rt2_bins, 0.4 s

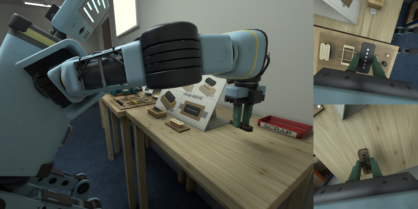R 510 -572 86, 0 -1 -100, 93 -37 0, 27. L 538 98 119, -4 -24 -97, -99 16 0, 35. Base. Camera 17 -741 285, 61 74 -28, 77 -64 -3

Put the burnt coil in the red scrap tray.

0 139 98 121 128 128 123 255 128 128 128 128 128 128 255 128 128 128
